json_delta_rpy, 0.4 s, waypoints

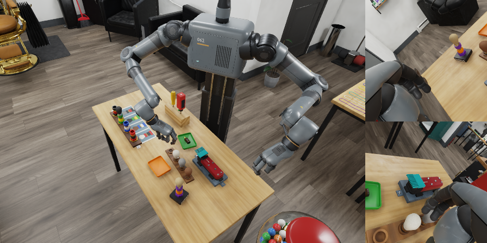R 409 -123 162, -1 0 -100, -8 100 0, 58, tips 17 9 124, 27 84 125, 6 84 125, -13 40 67. L 469 369 289, 0 0 -100, -76 65 0, 58, tips 17 -10 124, 27 -84 125, 6 -85 125, -13 -40 66. Base. Camera 1108 283 1064, -66 -29 -69, -42 91 1

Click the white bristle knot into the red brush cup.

{"right": {"position": {"x": -3.6, "y": 58.5, "z": -38.9}, "rotation": {"roll": 0.4, "pitch": -0.2, "yaw": 22.6}, "thumb": {"thumb_x": 0.0, "thumb_y": -0.8, "thumb_z": 0.0}, "index": {"index_x": -0.1, "index_y": 0.8, "index_z": -0.1}, "ring": {"ring_x": -0.2, "ring_y": 0.0, "ring_z": -0.6}}, "left": {"position": {"x": 0.3, "y": 0.9, "z": -0.6}, "rotation": {"roll": -0.1, "pitch": 0.0, "yaw": 0.0}, "thumb": {"thumb_x": 0.0, "thumb_y": -0.1, "thumb_z": 0.0}, "index": {"index_x": 0.0, "index_y": -0.2, "index_z": 0.0}, "middle": {"middle_x": 0.0, "middle_y": -0.5, "middle_z": 0.1}, "ring": {"ring_x": -0.2, "ring_y": -0.4, "ring_z": -0.5}}}
